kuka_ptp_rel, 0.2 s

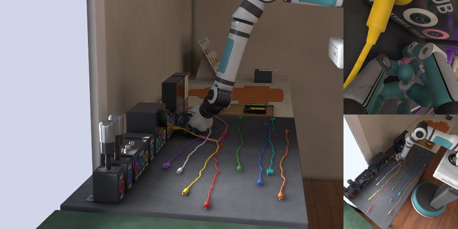R joints -13 72 92 69 -40 51, 687 -13 3, 55 -49 -68, -47 -85 23, 16, tips 0 13 126, 17 -6 147, 10 14 147, 14 -10 105, 22 8 81. Torso joints 813. Base. Camera 360 1984 519, 19 -96 -21, -98 -19 0

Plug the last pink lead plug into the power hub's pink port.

PTP_REL {A1 -0.35, A2 -2.58, A3 3.29, A4 -0.45, A5 -0.36, A6 1.02}
GRIP(24.7)
